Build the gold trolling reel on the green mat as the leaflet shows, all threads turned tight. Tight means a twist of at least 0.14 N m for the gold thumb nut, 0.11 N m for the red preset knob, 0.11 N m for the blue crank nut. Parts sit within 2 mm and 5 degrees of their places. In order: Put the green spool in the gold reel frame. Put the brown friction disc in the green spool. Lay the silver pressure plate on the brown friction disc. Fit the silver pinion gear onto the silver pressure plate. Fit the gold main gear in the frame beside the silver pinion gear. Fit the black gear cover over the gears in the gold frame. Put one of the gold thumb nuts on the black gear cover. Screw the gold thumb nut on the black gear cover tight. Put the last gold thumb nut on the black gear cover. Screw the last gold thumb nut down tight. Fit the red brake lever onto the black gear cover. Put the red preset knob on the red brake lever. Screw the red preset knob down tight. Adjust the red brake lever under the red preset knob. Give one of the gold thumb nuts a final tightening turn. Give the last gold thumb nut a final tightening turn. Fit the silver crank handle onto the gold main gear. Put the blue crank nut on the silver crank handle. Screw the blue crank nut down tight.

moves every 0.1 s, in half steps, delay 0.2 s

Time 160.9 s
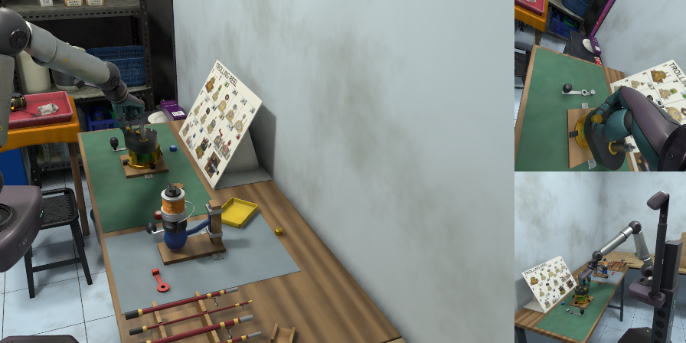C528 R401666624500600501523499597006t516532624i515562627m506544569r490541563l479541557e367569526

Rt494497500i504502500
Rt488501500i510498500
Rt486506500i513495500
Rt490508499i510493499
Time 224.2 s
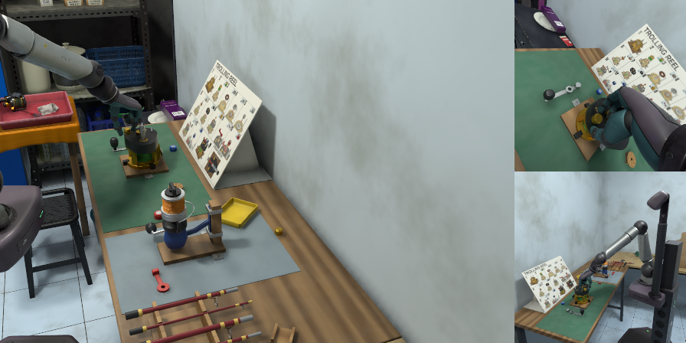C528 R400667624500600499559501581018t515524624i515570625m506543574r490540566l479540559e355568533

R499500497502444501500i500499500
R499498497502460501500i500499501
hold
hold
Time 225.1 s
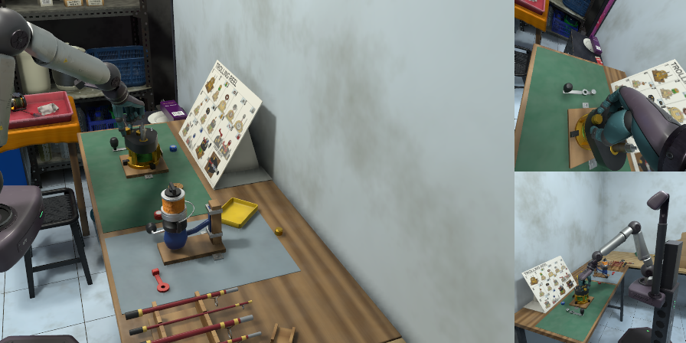C528 R400667624500600500523500597017t515524624i515569625m506543574r490540566l479540559e367570527

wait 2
Rt500504500i500496500
R501496496t500505500
Ri500496500
Rt500504500i501495500
Rt500504500i501495500
R496498499500504500500t500504500
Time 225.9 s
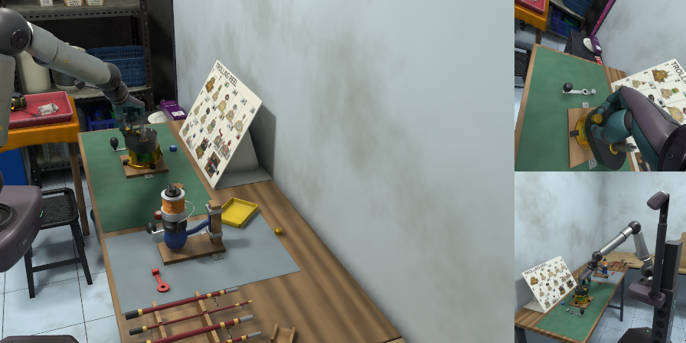C528 R401667624500600500523500597011t515529624i515565625m506543574r490540566l479540559e367570527

R496500499500516500500t500504500i500501500
R497500497500530500500t501506498i501492498
R497500497500540500500t501514496i502484495m500500497r500500497l500500498
R499498497500542500500t502520493i503477492
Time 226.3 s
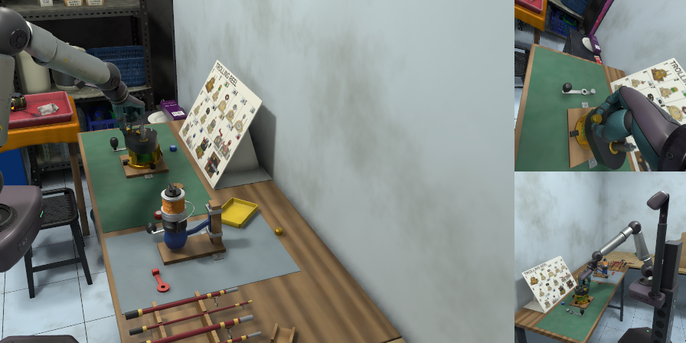C528 R401667624500600500528500596007t515531625i516564626m506543574r490540566l479540559e364569528

R499498497500530500500m500500497r500500497l500500497
R499496497t504520493m500500497r500500497
Ri504479492m500500497r500500497l501501498
Rt505520493m500500497r500500497l501501498
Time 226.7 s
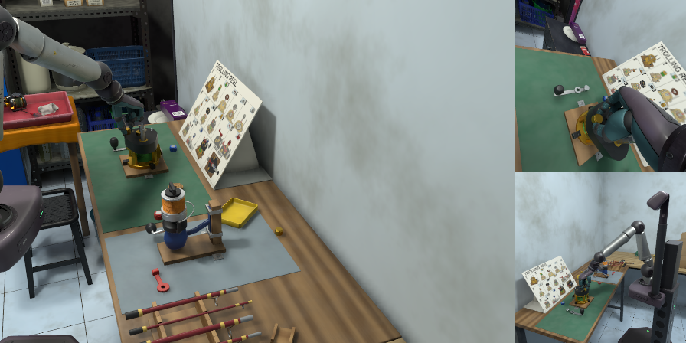C528 R401667624499600500548500588005t513533624i515561625m506543571r490540563l479540557e357568531

Rm500500497r500500497l500501498
Rt504517494i502482493m500500497l500500498
Rt504519493i502480492m500500497r500501497l500500498
Rt504517494i502482493m500500497l500501498
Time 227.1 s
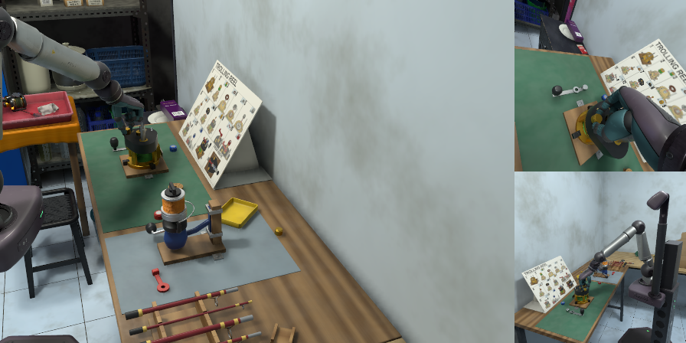C528 R401667624500600500549500587005t514533624i517561626m506544567r490540559l479541554e357568531

Rt504510497i502488496l500501498
R499498497500502500500t503508498i501490497m500501498r499501499
R499498497500508500500
R499498497500516500500m500501499r500501499
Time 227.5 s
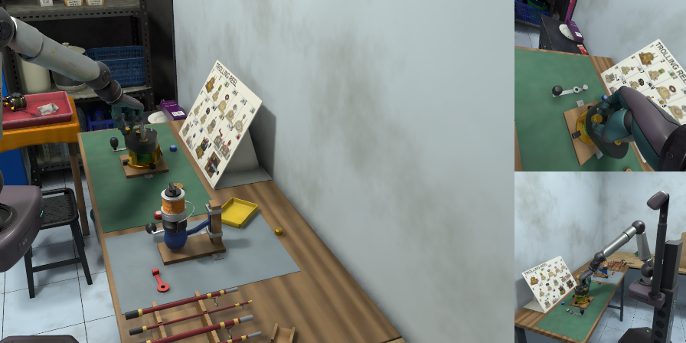C528 R401667624500600500549500587005t515532624i515562625m506544564r490541557l478542552e357568531

R499498497500520500500r500502499
R499498497500522500500
R499498497500522500500
R499498497500522500500
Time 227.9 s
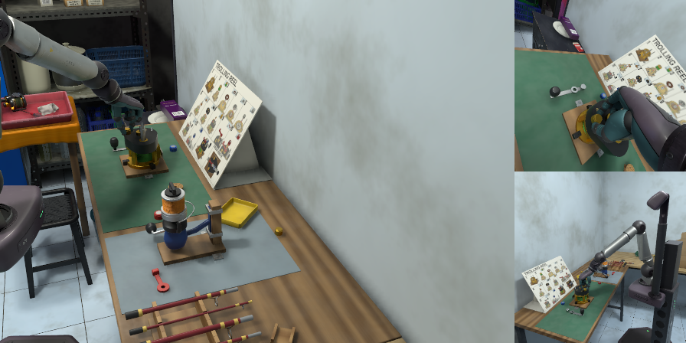C528 R401667624499600500557501582006t515532624i515562625m506545563r490543556l478542551e354568533

R499498497501516498500
hold
hold
hold
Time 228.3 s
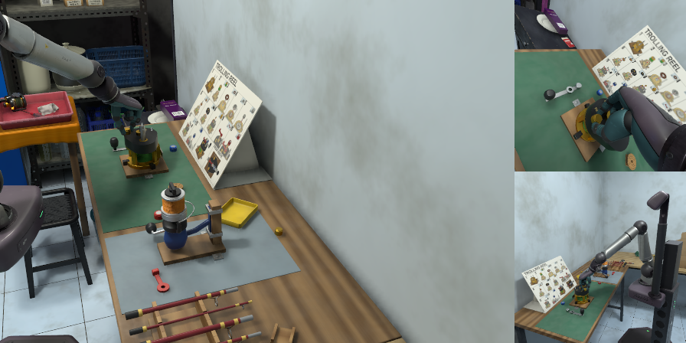C528 R401667624500600500566500575007t515532624i515562625m506545563r490543556l478542551e351568534

hold
R499498497500508500500
R498498499500516500500
R498498499500520500500
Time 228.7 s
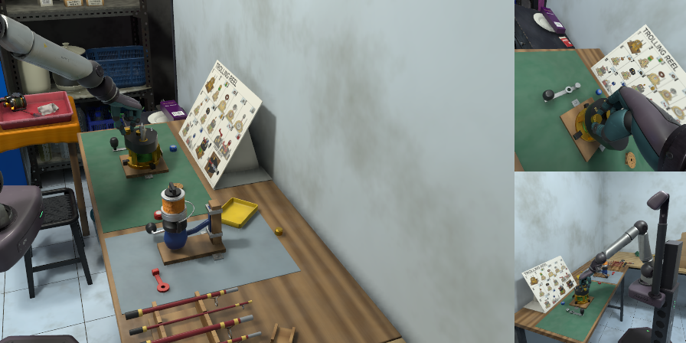C528 R401667624500600500567500574007t515532624i515562625m506545563r490543556l478542551e350568535

R499498497500522500500
R501498498500522500500
R501498498500522500500
hold
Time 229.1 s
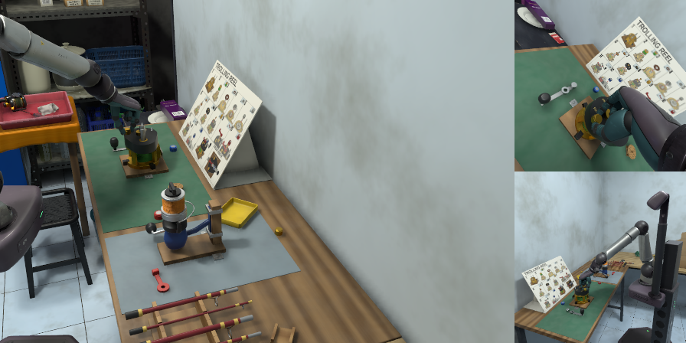C528 R401667624500600500576500565007t515532624i515562625m506545562r490543556l478542551e348568537

R499498497500508500500
hold
hold
hold
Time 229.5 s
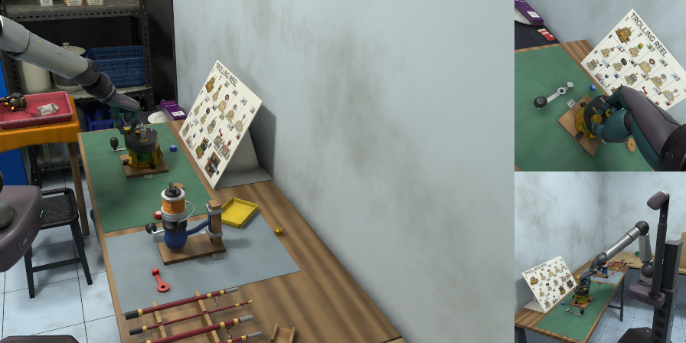C528 R401667624500600500580500560007t515531624i515561625m506545562r490543556l478542551e347568538

R499498497500508500500
R499498497500514500500
R499498497500520500500
R499498497500522500500
R499498497500524500500
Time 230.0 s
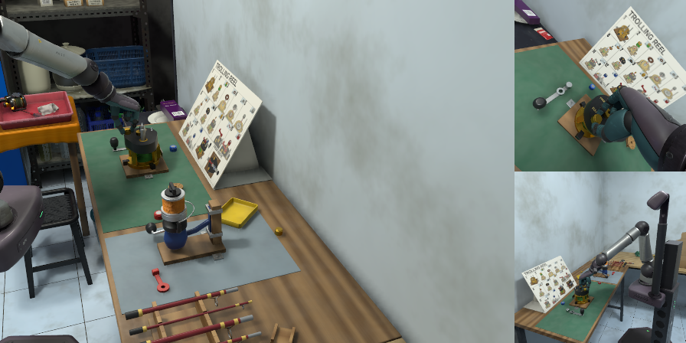C528 R401667624499600500583501555007t515531624i515561625m506545562r490543556l478542551e346569539

R499496497501522498500
R499496497501516498500
hold
hold
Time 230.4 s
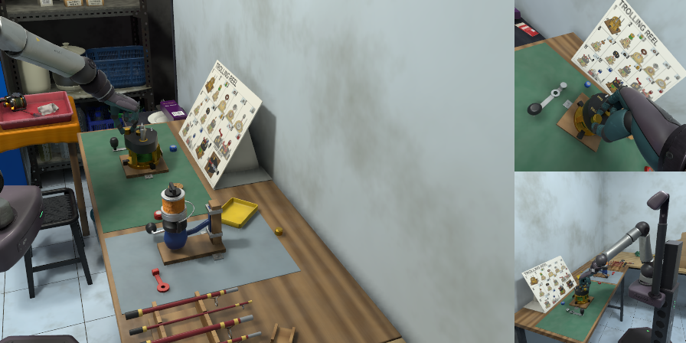C528 R401667624500600500590500543007t515531624i515561625m506545562r490543556l478542551e344569541

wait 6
Rt501505499i500496499
Rt500501500i500499500
Rt500498500i500502500
Rt500496500i500504500
Rt500493500i500507500m500500502r500499502l500499501
Rm500497504r500496504l500499504
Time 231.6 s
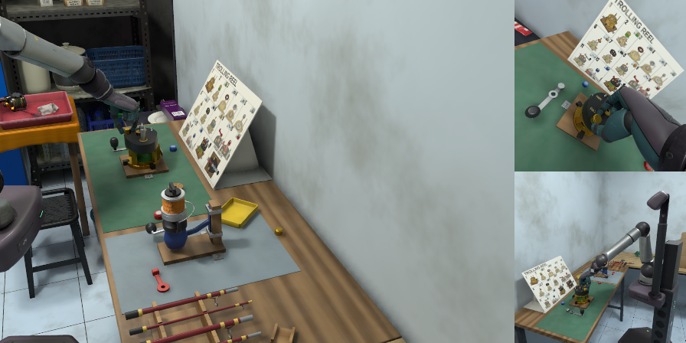C528 R401667624500600500591500541010t515529625i515564626m506545562r490543556l478542551e343569541

Rt500497500m500499507r500499505l500499503
Rm500500506r500499503l501499505
Rm500500506r500501504l500500503
Rm500500505l500500503
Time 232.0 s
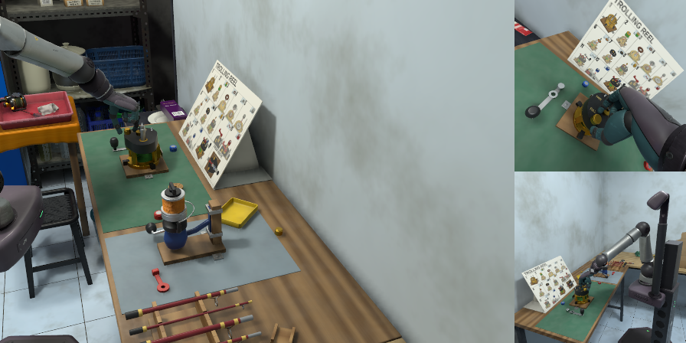C528 R401667624500600500591500541017t515524625i515570626m507543569r490541560l478540555e343569541

Rr500501503l500500502
Rr500500502
hold
Rr500499501l501500501
Rr500499501
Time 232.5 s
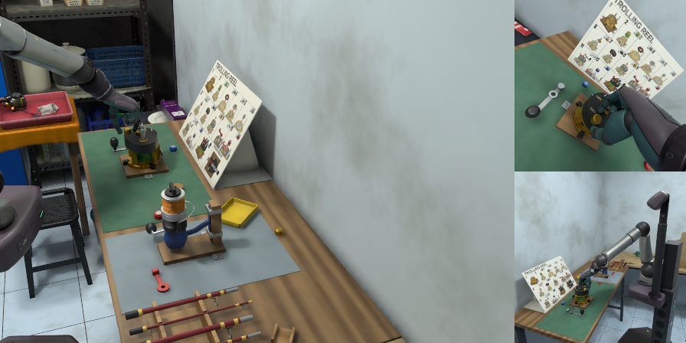C528 R401667624500600500591500541017t515524625i515570626m507543574r490541565l479540559e343569541

Rm500500501l500499501
R499498497500488500500r500499501l500499501
R499498497500470500500
R499498497500452500500
R501498498499444502500
R501498498499442502500
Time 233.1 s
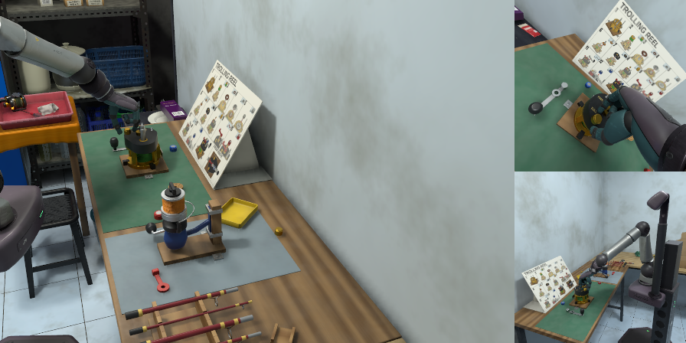C528 R401667624500600500584500555017t515524625i515570626m507543574r490540566l478539560e345568538

R501498498500442500500
R499500497502442501500
R499500497502440501500
R501498498500440500500
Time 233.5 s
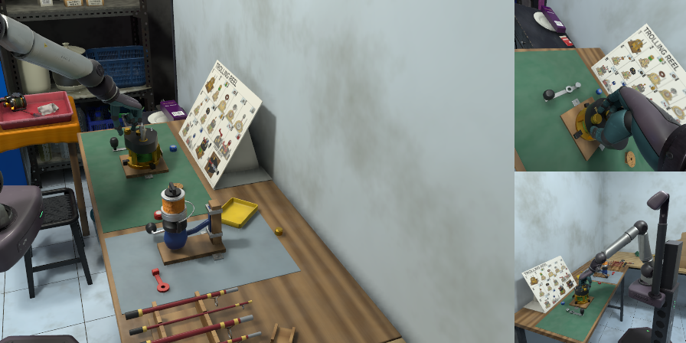C528 R400667624499600499559501581017t515524625i515570626m507543574r490540566l478539560e353568533

R501498498501440498500
R501496498503452499500
R499498497502472501500
hold
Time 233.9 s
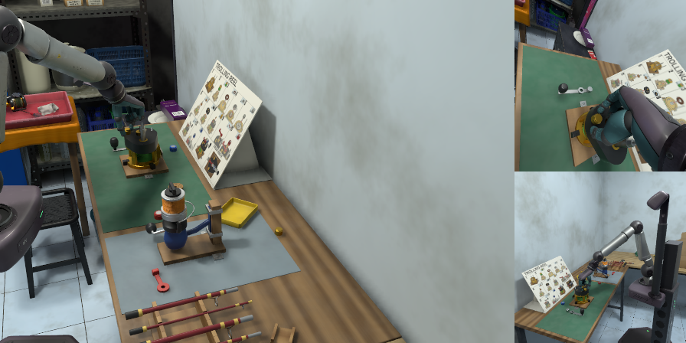C528 R401667624500600499528501596017t515524625i515570626m507543574r490540566l478539560e364569528

hold
hold
R499498497
hold
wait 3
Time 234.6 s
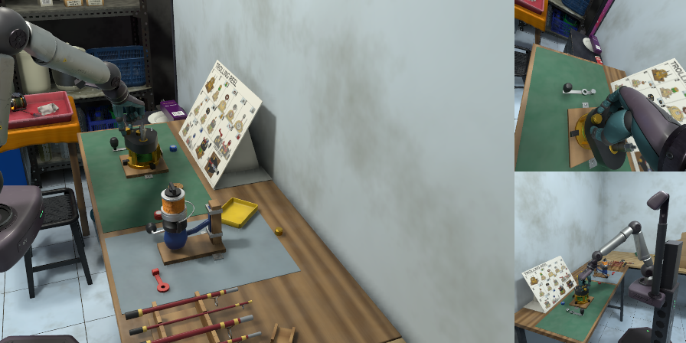C528 R401667624500600500524500597017t515524625i515570626m507543574r490540566l478539560e366569527

hold
R498500499501498498500t500506500i500494500
hold
Rt500506500i500493500
Rt500505500i500493500
Rt500505500i500493500
R499498497500502500500t501504499i501495499
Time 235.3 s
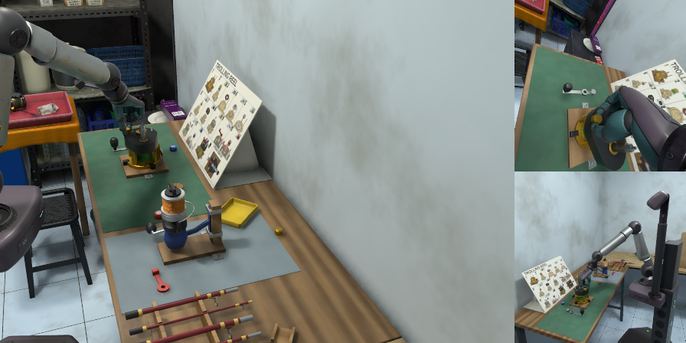C528 R401667624500600500523500597008t515530625i515563626m507543574r490540566l478539560e366570527

R499500497500516500500t501512496i502487495m500500498r500501498l501500498
R499500497500530500500t502519493i504480492m500500497r500500497l501500497
R497500497500540500500t502521492i504478491
R497498497500542500500t503522492i504478491m500500497r500500497l501500497
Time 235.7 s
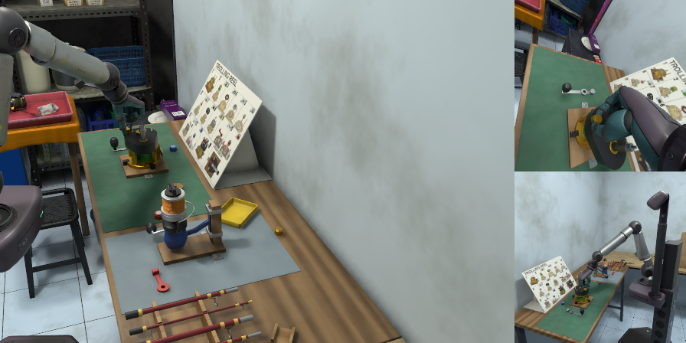C528 R401667624500600500530500595006t515532624i516561626m507543573r490540564l479539558e364569528

R497498497500530500500m500500497r500500497
Rm500500497l501500497
Rm500500497r500500497
hold
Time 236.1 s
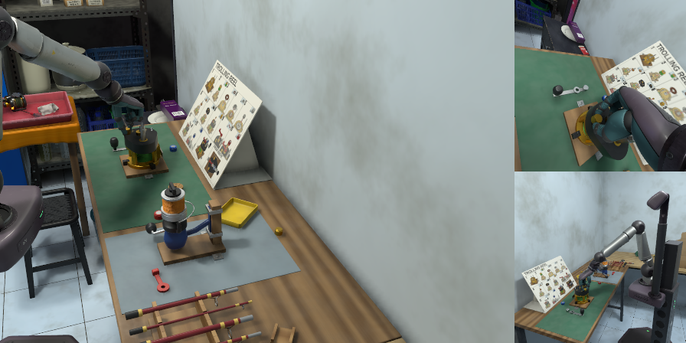C528 R401667624500600500548500587004t513533624i519561626m507543569r490540561l480539555e357568531

Rt506521493m500500497r500501497l500501498
hold
Rt507521493m500500497
Rr499501499l500501499
hold
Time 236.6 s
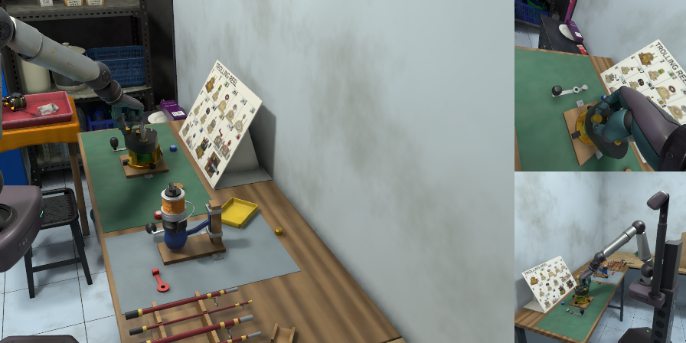C528 R401667624500600500549500587004t514533624i519561626m507543565r491541558l479540552e356568531

R496498499500500500500m500501498r499501499
R498498499500508500500t507521493r500501499l500501499
R498498499500514500500
R498498499500520500500
R498498499500522500500t508522492i500478491m500501500r500501499
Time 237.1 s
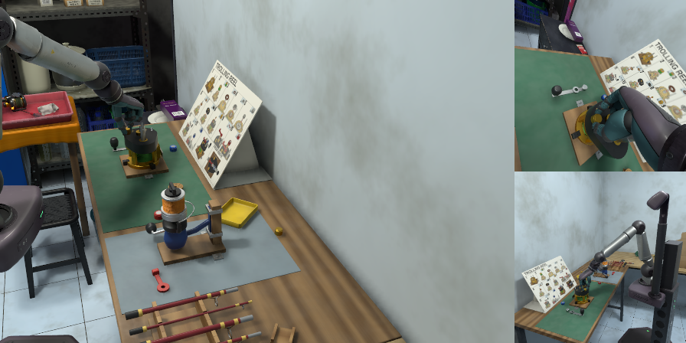C528 R401667624500600500551500586005t514533624i519561626m507544563r490542557l479541551e355568532

R498498499501522498500
R499498497501522498500
Rt507522492i504480492
R499498497500508500500
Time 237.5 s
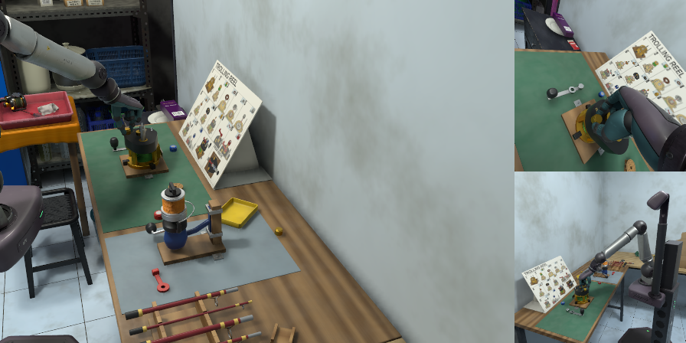C528 R401667624500600500562500579006t516532624i515560625m507545562r490543556l478542551e351568534

hold
hold
Ri502478491
hold
